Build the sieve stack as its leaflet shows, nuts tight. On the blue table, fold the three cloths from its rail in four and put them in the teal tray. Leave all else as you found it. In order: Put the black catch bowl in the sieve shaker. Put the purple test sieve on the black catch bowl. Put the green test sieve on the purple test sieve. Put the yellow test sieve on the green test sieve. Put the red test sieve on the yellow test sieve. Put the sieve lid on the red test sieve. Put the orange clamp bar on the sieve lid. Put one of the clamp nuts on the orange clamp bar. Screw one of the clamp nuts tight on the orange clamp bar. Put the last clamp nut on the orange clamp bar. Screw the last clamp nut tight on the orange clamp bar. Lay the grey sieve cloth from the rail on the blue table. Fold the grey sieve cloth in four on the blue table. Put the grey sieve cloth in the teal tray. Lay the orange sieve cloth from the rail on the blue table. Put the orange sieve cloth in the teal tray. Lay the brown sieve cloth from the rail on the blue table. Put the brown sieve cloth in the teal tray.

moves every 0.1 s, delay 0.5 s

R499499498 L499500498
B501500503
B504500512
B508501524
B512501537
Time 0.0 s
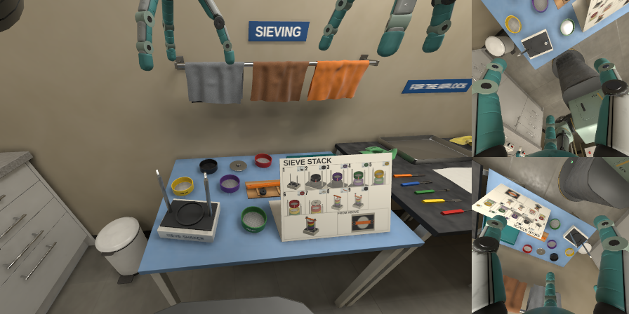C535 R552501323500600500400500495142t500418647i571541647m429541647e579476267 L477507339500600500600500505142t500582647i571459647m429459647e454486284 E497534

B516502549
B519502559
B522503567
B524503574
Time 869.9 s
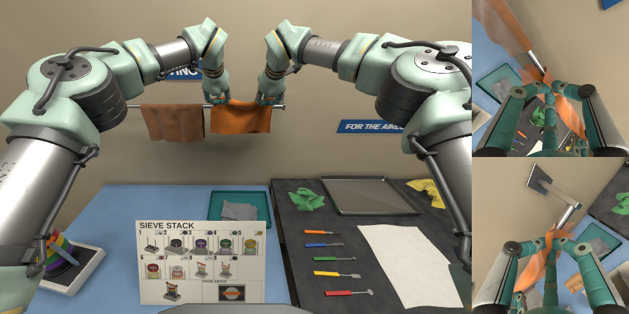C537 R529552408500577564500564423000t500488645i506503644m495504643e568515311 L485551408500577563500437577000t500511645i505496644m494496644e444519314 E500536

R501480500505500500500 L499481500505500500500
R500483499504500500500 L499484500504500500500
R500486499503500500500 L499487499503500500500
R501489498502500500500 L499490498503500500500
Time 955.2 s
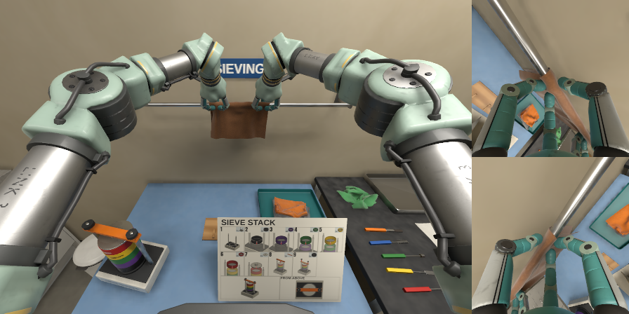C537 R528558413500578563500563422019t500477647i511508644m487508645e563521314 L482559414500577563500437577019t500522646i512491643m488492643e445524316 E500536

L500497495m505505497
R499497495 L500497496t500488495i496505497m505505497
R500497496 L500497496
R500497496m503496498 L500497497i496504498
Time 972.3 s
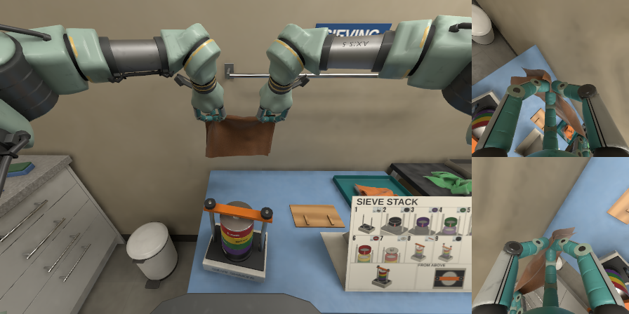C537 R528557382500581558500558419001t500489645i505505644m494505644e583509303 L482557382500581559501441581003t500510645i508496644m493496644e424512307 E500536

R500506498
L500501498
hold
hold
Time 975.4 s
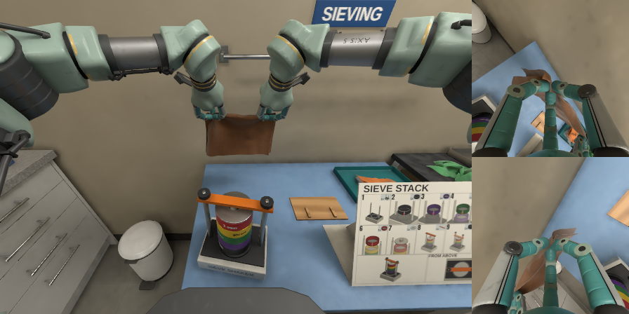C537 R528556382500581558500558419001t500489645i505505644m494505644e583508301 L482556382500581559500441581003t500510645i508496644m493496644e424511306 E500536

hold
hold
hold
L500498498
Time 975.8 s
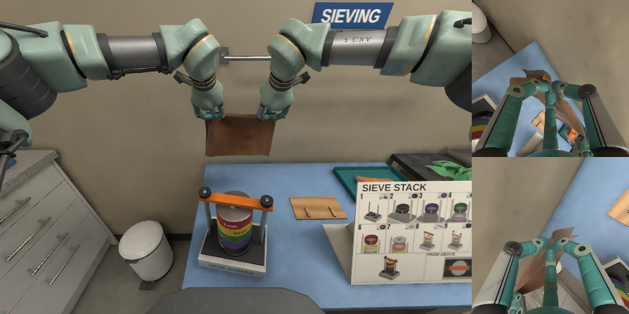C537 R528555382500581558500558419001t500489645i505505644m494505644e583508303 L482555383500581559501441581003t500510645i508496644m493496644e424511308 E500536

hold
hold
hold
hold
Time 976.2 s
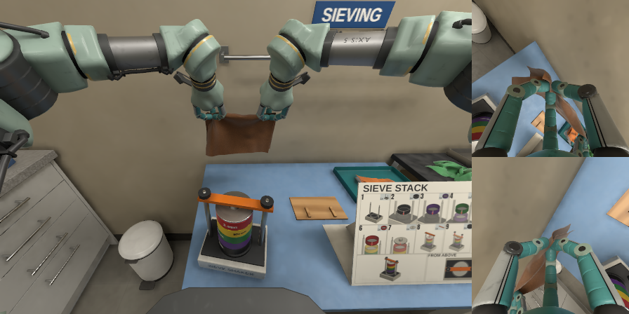C537 R528555382500581558500558419001t500489645i505505644m494505644e583508303 L482555382500581559501441581003t500510645i508496644m493496644e424511307 E500536

hold
hold
hold
hold
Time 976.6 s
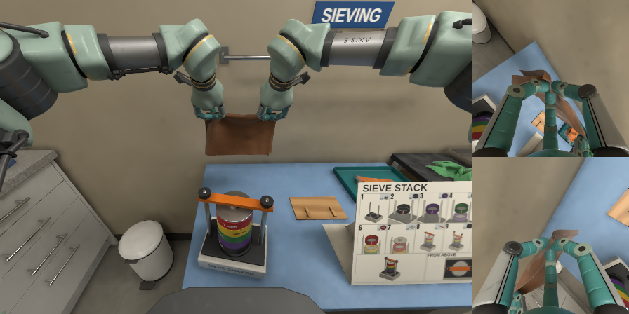C537 R528555382500581558500558419001t500489645i505505644m494505644e583508303 L482555382500581559501441581003t500510645i508496644m493496644e424511307 E500536

hold
hold
hold
hold
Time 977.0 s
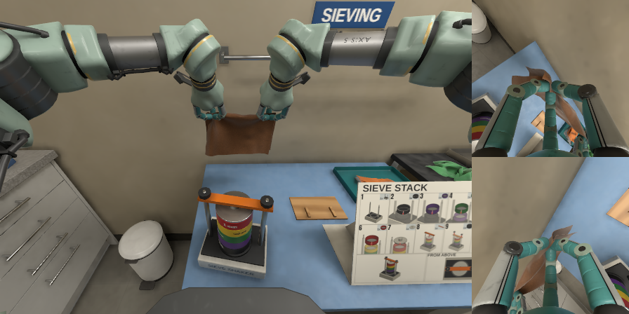C537 R528555382500581558500558419001t500489645i505505644m494505644e583508303 L482555382500581559501441581003t500510645i508496644m493496644e424511307 E500536

hold
hold
hold
hold
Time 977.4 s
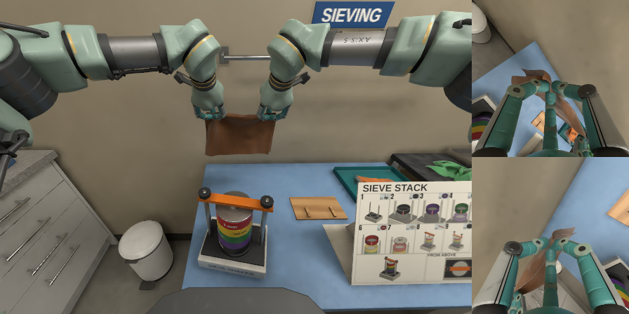C537 R528555382500581558500558419001t500489645i505505644m494505644e583508303 L482555382500581559501441581003t500510645i508496644m493496644e424511307 E500536

hold
hold
hold
hold
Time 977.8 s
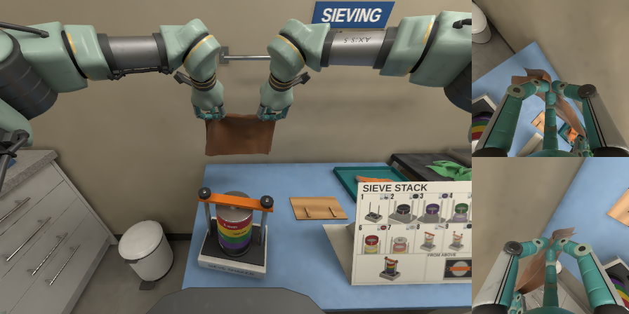C537 R528555382500581558500558419001t500489645i505505644m494505644e583508303 L482555382500581559501441581003t500510645i508496644m493496644e424511307 E500536

hold
hold
hold
hold
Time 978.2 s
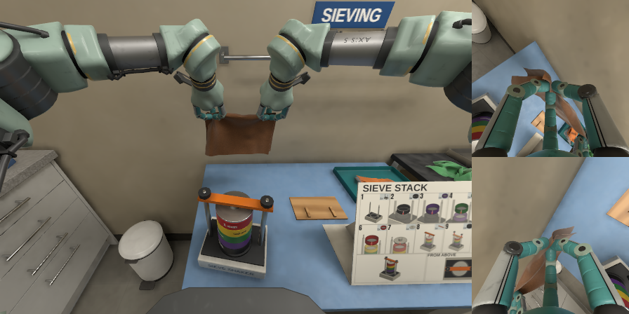C537 R528555382500581558500558419001t500489645i505505644m494505644e583508303 L482555382500581559501441581003t500510645i508496644m493496644e424511307 E500536

hold
hold
hold
hold
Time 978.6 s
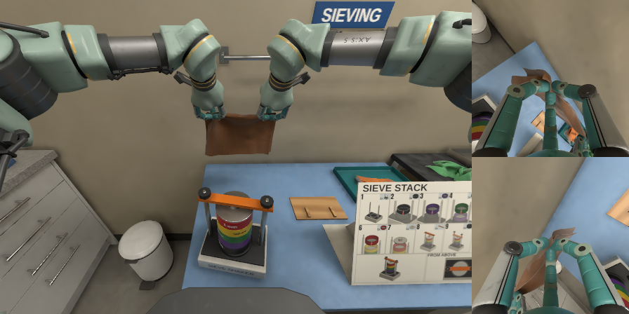C537 R528555382500581558500558419001t500489645i505505644m494505644e583508303 L482555382500581559501441581003t500510645i508496644m493496644e424511307 E500536

L499499499
R497499497499502502500 L497500500500502501500
R495500495498504504500 L494500501500504502500
R491501493496506506500 L491501503500507502500
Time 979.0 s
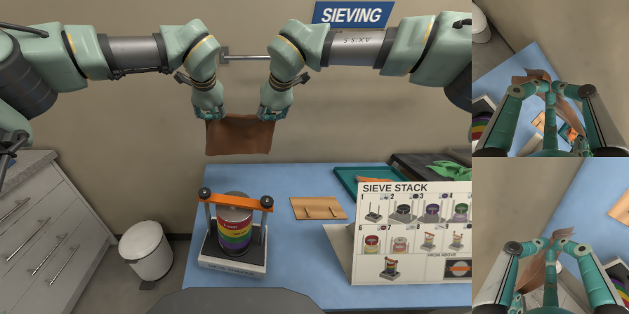C537 R528555382500581558500558419001t500489645i505505644m494505644e583508303 L482555382500581559501441581003t500510645i508496644m493496644e424511307 E500536

R488502491495507507500 L488502505500508502500
R483503489493509508500 L485504507500510503500
R480504487492510510500 L483505508500512504500
R478506486491512511500 L482506509500514504500
R478507486490512511500 L482506509500514504500
R477508486490513511500 L483507509500514504500
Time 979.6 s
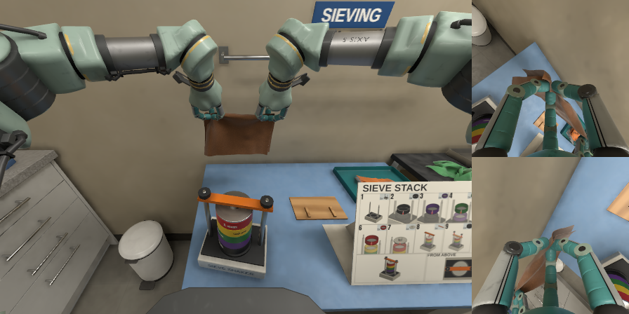C537 R527556381499583556493556417001t500489645i505505644m494505644e582508304 L480556383502581559506441581003t500510645i508496644m493496644e421512307 E500536

R477508486490513510500 L484507509500514504500
R476508485490513510500 L484508509500515504500
R476509486490513510500 L485508509501515504500
R476510486490514509500 L485509509501515504500
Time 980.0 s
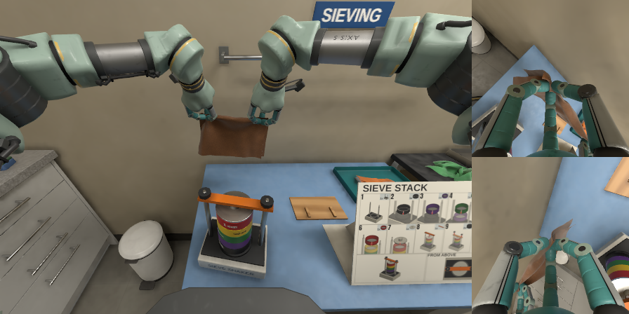C537 R520558376496588548476546414001t500489645i505505644m494505644e578509306 L474558387507581558520442579003t500511645i508496644m493496644e416516307 E500536

R475510487490514509500 L487510508502514504500
R474510487489514508500 L487509508502514504500
R474510487489514508500 L488510508502515504500
R473510487489514508500 L488510508502515504500
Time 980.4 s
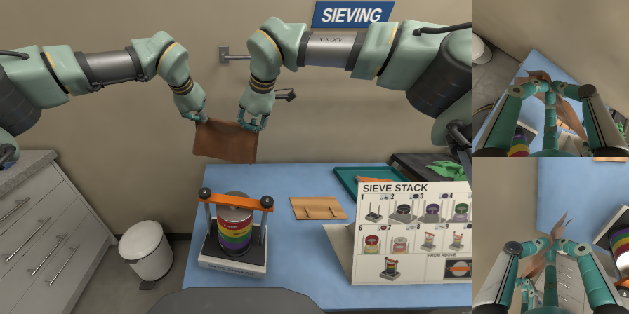C537 R511561372491592538458531415001t500489645i505505644m494505644e573512308 L469561390513582556536444574003t500511645i508496644m493496644e411520307 E500536

R473512487489515508500 L489511507502515504500
R472513487488515508500 L490512506503516504500
R471514488488516507500 L491512506503516504500
R470514488488516507500 L491513506503516504500
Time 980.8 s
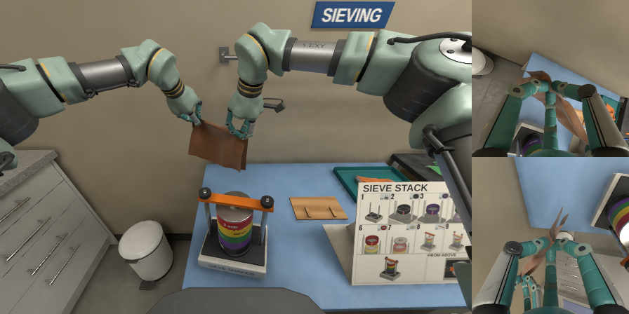C537 R502565367487595528442516420001t500489645i505504644m494505644e567515311 L464565394518582555551445566003t500511645i508496644m493496644e408524307 E500536

R470515489488517506500 L491513506503516504500
R470516489487516506500 L492515505503516503500
R470517490487516505500 L493515504504516503500
R471517491488515505500 L494516503504516503500
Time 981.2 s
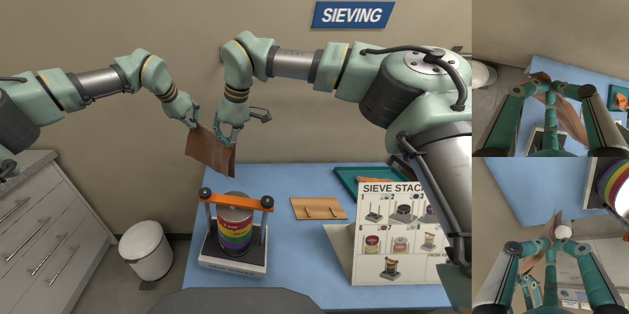C537 R492570363482597517427499431001t500489645i505504644m494505644e561519314 L460569396525581553565446553003t500511645i508496644m493496644e405529308 E500536

R471518491489515504500 L494516503504515504500
R472518492490514504500 L494518502504514504500
R473519493491514503500 L495517501504513503500
R475520494492513502500 L495519500504512503500
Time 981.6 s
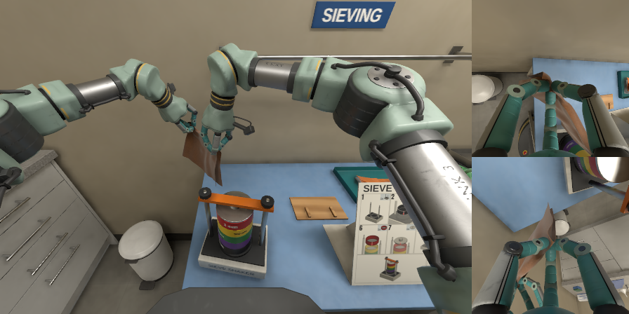C537 R481576359478597506416484448001t500489645i505504644m494505644e552525316 L457575399531581550576447537003t500511645i508496644m493496644e403534308 E500536

R476521495492512502500 L495519500504511503500
R477522495493511501500 L495521500503511503500
R478522496494510501500 L495521500503510503500
R479524496494510501500 L496523499503509503500
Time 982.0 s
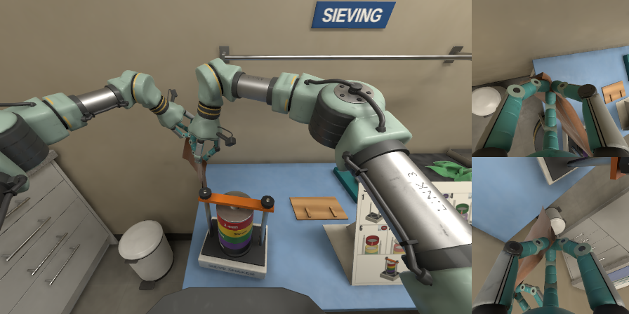C537 R471582357474596498409474467001t500489645i505504644m494504644e544531318 L455581400537580547584450520003t500511645i508496644m493496644e402540309 E500536

R480524497495509501500 L496523498503509503500m512506493
R483523497495508501500 L497522498503508502500
R486519497497507500500 L497519499502506502500
R490515497498505500500 L498514499502504502500t500491495
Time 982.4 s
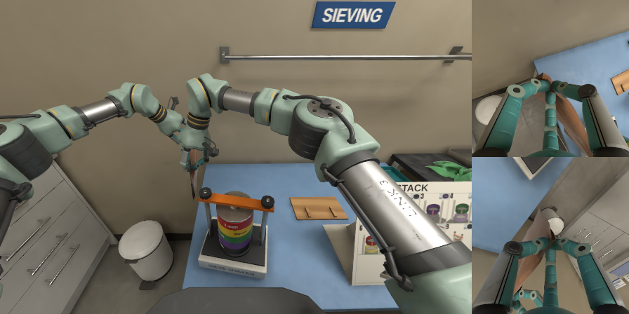C537 R462590355471595492406470483001t500489645i505504644m494504644e535538318 L453588401541579545587452506003t500511645i508496644m493496644e401545309 E500536

R493511497499504500500 L499510498501503502500
L500505498501502501500
R500502498
hold
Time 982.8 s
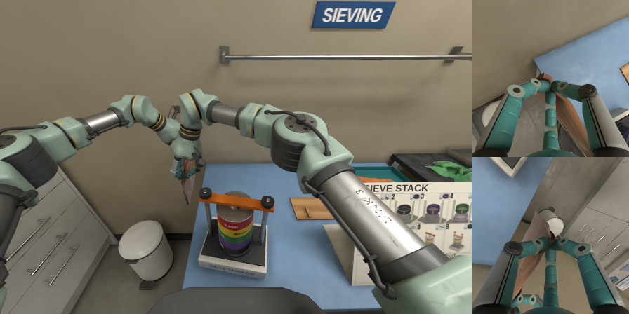C537 R455599355470595489405469495001t500489645i505504644m494504643e528544317 L452597401543579544589454495003t500511645i508496644m493496644e400550309 E500536

hold
hold
hold
hold
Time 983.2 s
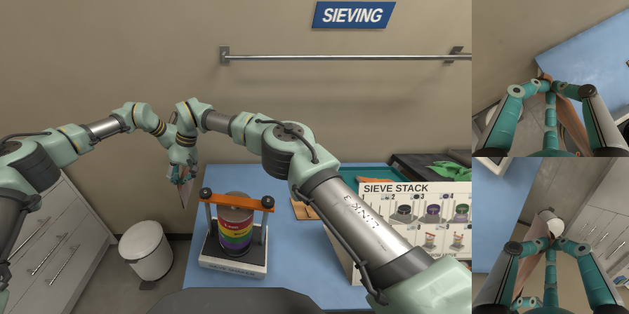C537 R452603355469595489405469500001t500489645i505504644m494504643e526546317 L451601401543579543589456492003t500511645i508496644m493496644e400552309 E500536

R503498497 L502498498
L503497498
R504498497
hold
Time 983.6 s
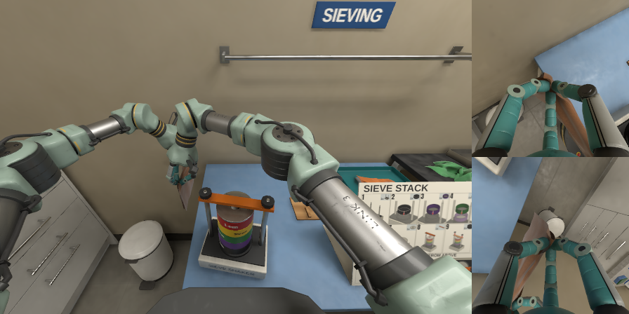C537 R452603355469595489405469500001t500489645i505504644m494504643e526546317 L451601401543579543589456492003t500511645i508496644m493496644e400552309 E500536

hold
hold
hold
hold
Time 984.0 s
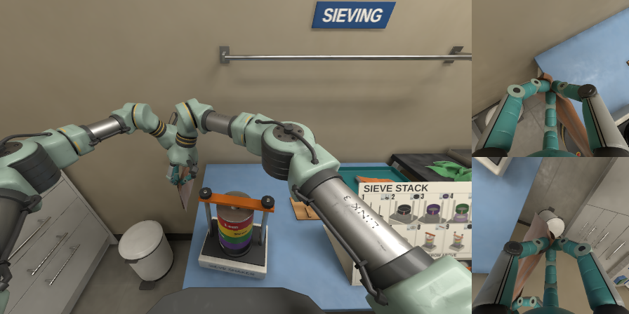C537 R452603355469595489405469499001t500489645i505504644m494504643e526546317 L451601401543579543589456492003t500511645i508496644m493496644e400552309 E500536

R501501498499499500500 L501501499
R501504498 L502504499500499500500
R501507498 L502509500
R502509498499500500500 L502511500
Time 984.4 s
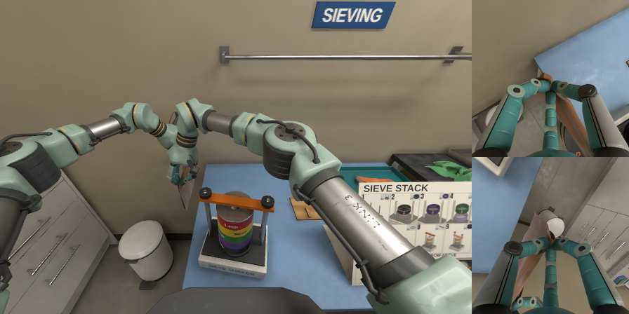C537 R453603355469595489405469499001t500489645i505504644m494504643e527546317 L451600401543579543589456492003t500511645i508496644m493496644e400552309 E500536

R502512499 L502514500
R503514499498500499500 L503515500501501500500
R503514499498500499500 L504515500
R504513498497500499500 L505514500
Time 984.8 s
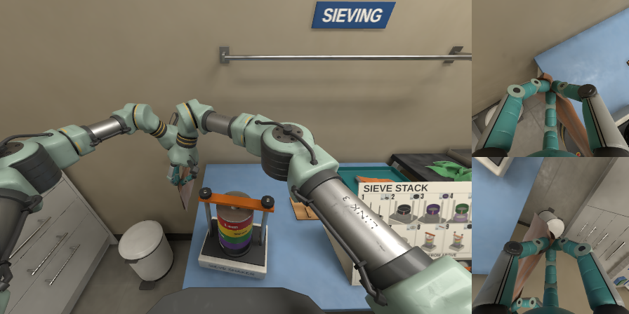C537 R452604355469594488405469499001t500489645i505504644m494504643e526547317 L451602401543579543589456492003t500511645i508496644m493496644e400553309 E500536

R507511498497500499500 L507512499
R510510497497500498500 L510511498
R514509497497499498500 L514509498
R518508496497499497500 L518507498
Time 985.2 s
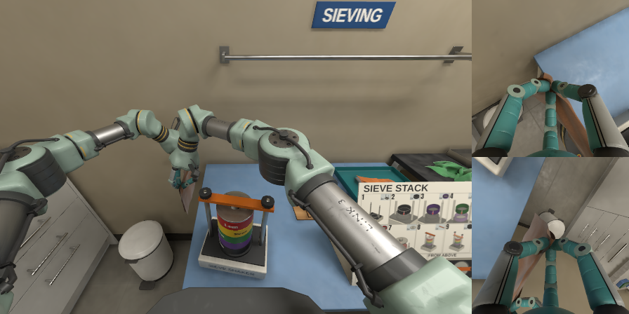C537 R453609355470594486405470500001t500489645i505504644m494504643e524551316 L452608401543579543589456492003t500511645i508496644m493496644e401556310 E500536

R521508497497499497500 L520507498
R522507496498500497500 L522507498
R523508497498500497500t500511495 L522508498
R523507497 L523508499
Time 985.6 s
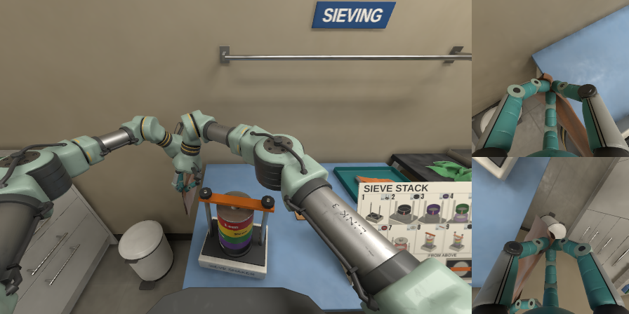C537 R455613355472594482404472500001t500489645i505504644m494504643e523553316 L454612401543579543589456492003t500511645i508496644m493496644e402559311 E500536

R524508498499499498500 L524507499
R525508499 L524507500
R526508499499500498500m511493493 L525507500
R527507500 L525507501
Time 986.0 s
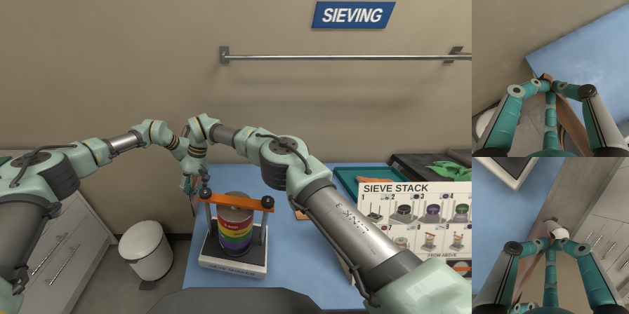C537 R462616355476595480403475501001t500489645i505504644m494504643e528554318 L461615401543579543589456492003t500511645i508496644m493496644e405560312 E500536

R525507499499500499500 L525507500
R524508499 L524507500
R522508498500500499500 L523508499
R522508497500500499500 L521508499
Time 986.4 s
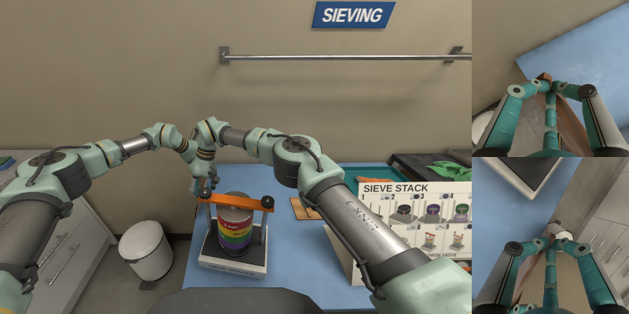C537 R470620355478595478403477500001t500489645i505505644m494504643e535555320 L469618402543579543589456491003t500511645i508496644m493496644e410562314 E500536

R521508497 L520507498
R520509497 L519507498
R519509497500500499500 L520507498
R519509498 L519508498
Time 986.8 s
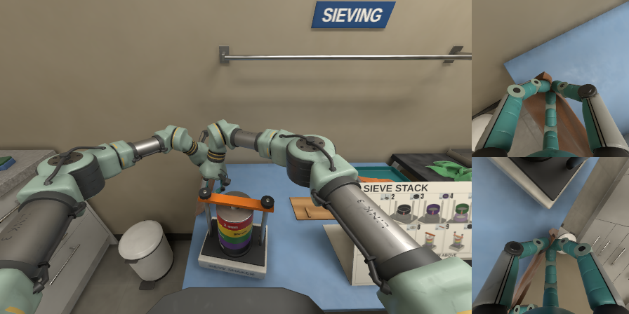C537 R478623356479595478402478500001t500489646i505505644m494504644e543556321 L477622402543579543589456491003t500511645i508496644m492496644e416563317 E500536

R518509498 L518508498
R517509498 L517509498
R515508498 L514508499
R513507498 L512506499
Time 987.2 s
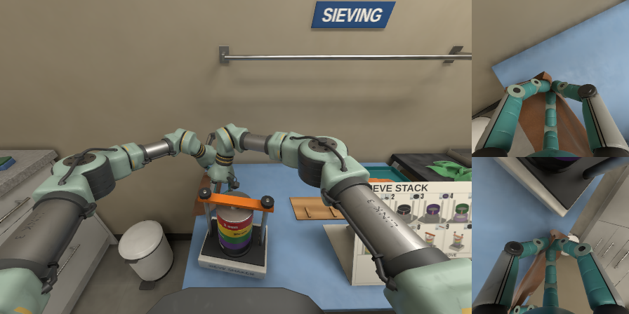C537 R485626355479595478402479500001t500489646i505505644m494504644e549557322 L484625402543579543589456491003t500511645i508496644m492496644e420565318 E500536

R509505498 L509504499
R507503498500500499500 L507502498
L504501498
hold
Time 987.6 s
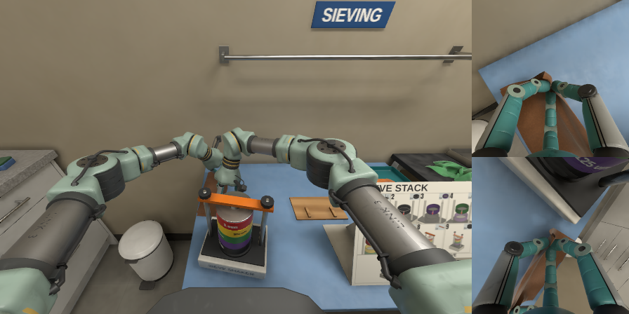C537 R490630355480595478402480500001t500489646i505505644m494504644e554559322 L489628402543579543589456491003t500511645i508496644m492496644e425567319 E500536

hold
hold
hold
hold
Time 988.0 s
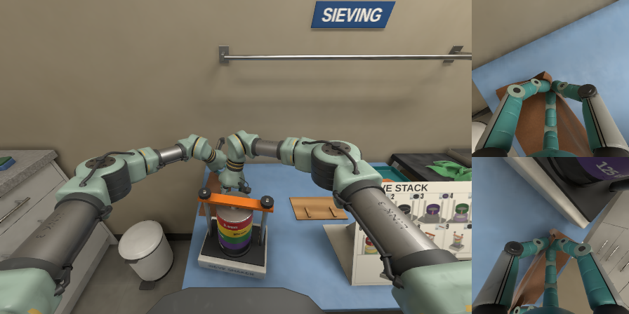C537 R493632355481596478402480500001t500489646i505505644m494504644e556560322 L492630402543579543589456491003t500511645i508496644m492496644e427568319 E500536

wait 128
R503501498 L503500498
R506503498500499500500 L506502498
R509506498 L509504497
R511508498 L512506497
R514510498501500500500 L514508496
R516511498 L517509496
R518511498501500499500 L517509496
